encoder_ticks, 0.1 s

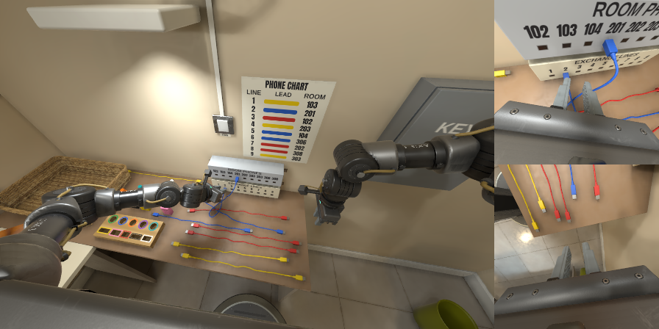R joints 95 30 -113 119 -70 -6 89, 437 -211 1007, 0 0 -100, 100 -4 0, 22. L joints 51 44 -86 103 -12 -41 80, 582 191 918, 67 -30 -68, -43 -90 -2, 24. Torso joints 874. Base. Camera 131 10 1571, 69 9 -72, 12 -99 0
3128,2392,760,3404,1253,1977,3063,22,2625,2551,1066,3225,1907,1577,2953,24,874,0,0,2048

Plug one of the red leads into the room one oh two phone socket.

3110,2364,761,3354,1261,1976,3044,22,2684,2581,1075,3247,1774,1682,2968,24,874,0,0,2048
